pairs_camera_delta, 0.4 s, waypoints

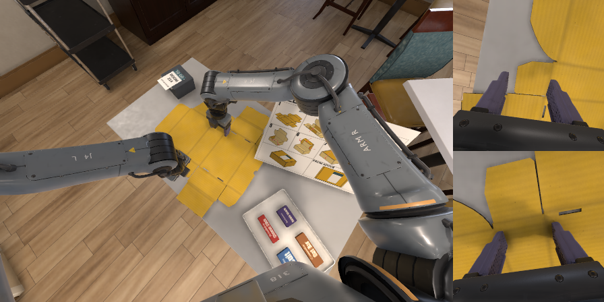R -31 -103 782, 1 37 93, 82 54 -22, 70. L -179 64 670, -10 15 98, 57 -80 18, 59. Base. Head -20 69. Camera 1507, 0 -36 -93

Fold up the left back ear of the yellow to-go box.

R: position x=+1 y=+4 z=+7 rotation rx=+0.6 ry=-0.4 rz=+0.0 grip=+1 | L: position x=+8 y=+9 z=+37 | base forward=+0 left=+0 turn_left=+0.0 | head pan=+0.0 tilt=-0.6
